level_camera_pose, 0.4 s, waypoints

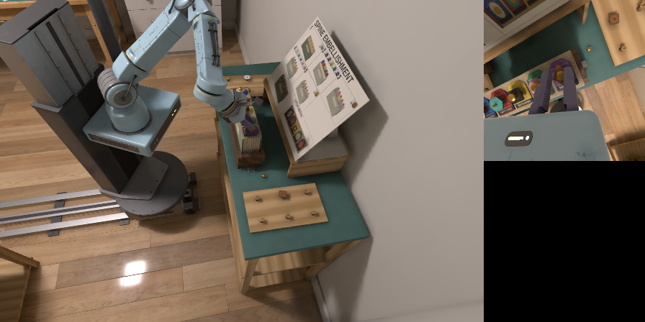R 53 674 589, 64 77 -5, -7 -1 -100, 20. Base. Camera 1670, 3 83 55, 100 -4 0
R513668397564577495493499400020 B500500500

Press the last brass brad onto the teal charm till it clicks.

R518661388564577505508500400024
